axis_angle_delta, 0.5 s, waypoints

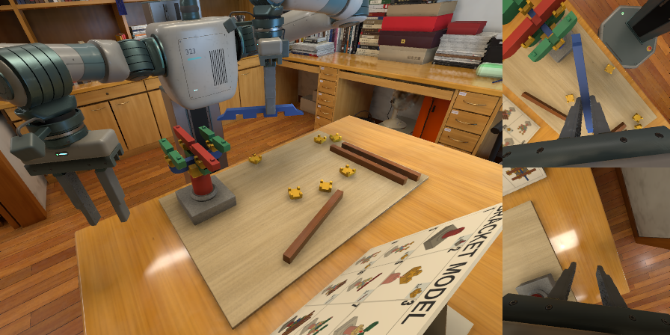R 567 -461 905, 0 0 -100, -50 -87 0, 46. L 526 -28 991, -1 0 -100, -83 56 1, 17. Base. Camera 1012 -413 1223, -70 45 -56, 58 81 -7

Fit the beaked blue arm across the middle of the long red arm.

right position: 0.0 0.0 0.0; rotation: 0.07 -0.85 0.53 0.1
left position: -3.5 -16.3 1.7; rotation: 0.01 -0.01 1.00 29.5; gripper: 0.9
